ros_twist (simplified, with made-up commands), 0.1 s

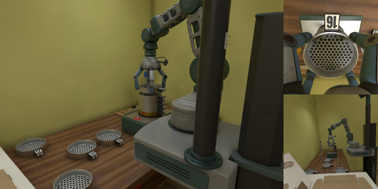R 426 -223 242, 0 0 -100, 70 71 0, 117, tips 0 -68 157, 68 0 158, 0 68 158, -68 0 158. Base. Camera -235 576 478, 65 -72 -26, -74 -67 0

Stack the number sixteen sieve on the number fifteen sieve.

twist: {linear: {x: -0.006, y: 0.001, z: -0.049}, angular: {x: 0.00, y: 0.00, z: 0.00}}
gripper: {position: 0.102}
thumb: {thumb_x: 0.000, thumb_y: 0.000, thumb_z: 0.000}
index: {index_x: 0.008, index_y: 0.010, index_z: -0.006}
middle: {middle_x: 0.000, middle_y: 0.000, middle_z: 0.000}
ring: {ring_x: -0.003, ring_y: 0.010, ring_z: -0.007}
cmd_vel: {linear: {x: 0.000, y: 0.000}, angular: {z: 0.00}}
